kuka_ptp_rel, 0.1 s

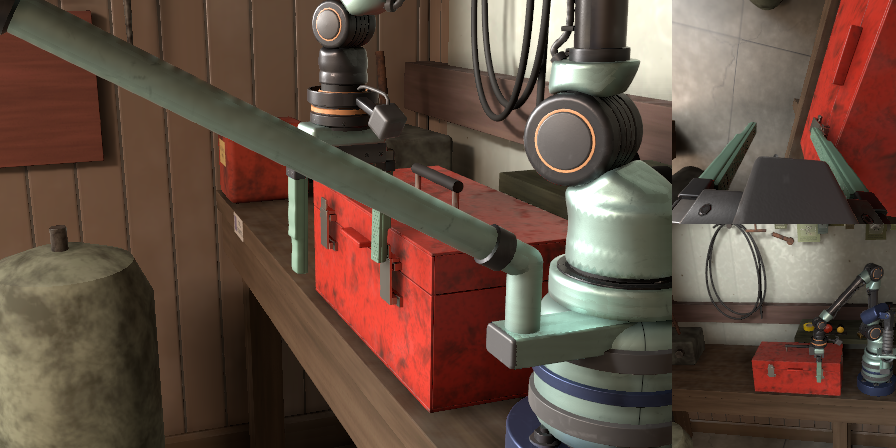R joints -34 -6 136 49 26, 244 163 839, 3 2 -100, 13 -99 -2, 79. Camera -556 419 1096, 92 -29 -26, -30 -95 -2

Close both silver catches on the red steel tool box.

PTP_REL {A1 -1.08, A2 0.85, A3 -1.20, A4 0.50, A5 -0.05}
GRIP(80.0)
